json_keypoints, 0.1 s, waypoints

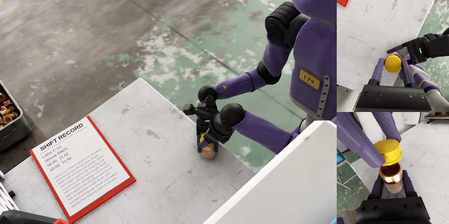R 365 -153 987, 68 69 -26, 71 -71 0, 40. L 369 -147 1058, 14 -43 -89, -95 -31 0, 40. Camera 784 349 2066, -31 -51 -80, -75 65 -12
{"right": {"points": [283.8, -235.1, 1017.6, 344.3, -131.8, 986.8, 386.7, -173.8, 986.6]}, "left": {"points": [352.0, -96.2, 1164.8, 340.6, -156.5, 1057.5, 397.3, -138.3, 1057.7]}}

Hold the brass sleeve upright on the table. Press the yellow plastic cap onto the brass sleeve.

{"right": {"points": [282.8, -234.7, 1019.0, 358.3, -146.3, 987.5, 372.3, -160.6, 987.5]}, "left": {"points": [348.2, -101.7, 1162.7, 339.9, -161.0, 1055.8, 387.3, -146.7, 1055.6]}}
